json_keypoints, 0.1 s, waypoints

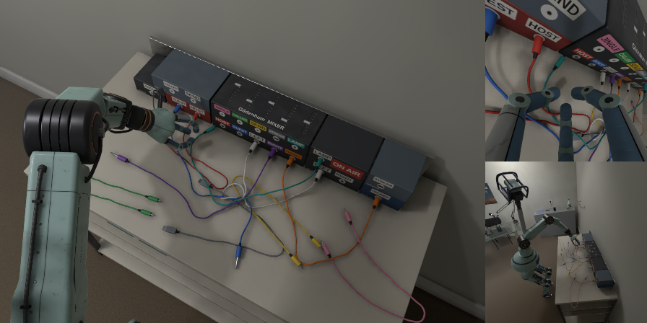R 594 181 69, 53 -45 -72, -28 -89 35, 19, tips 0 -18 147, 15 8 147, -15 8 146. Base. Camera 63 -262 1046, 46 24 -86, 48 -88 2
{"arm": {"points": [530.0, 234.8, 155.6, 599.3, 198.4, 62.6, 588.2, 163.5, 76.2], "thumb": [0.0, -18.2, 146.6], "index": [15.0, 8.4, 146.7], "middle": [-15.0, 8.3, 146.3]}, "base": [0.0, 0.0, 0.000]}

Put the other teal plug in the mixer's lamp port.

{"arm": {"points": [525.5, 233.3, 157.0, 600.3, 202.2, 65.8, 590.6, 162.8, 81.8], "thumb": [0.0, -19.8, 146.6], "index": [17.5, 9.7, 146.9], "middle": [-17.4, 9.6, 146.4]}, "base": [0.0, -0.5, 0.000]}
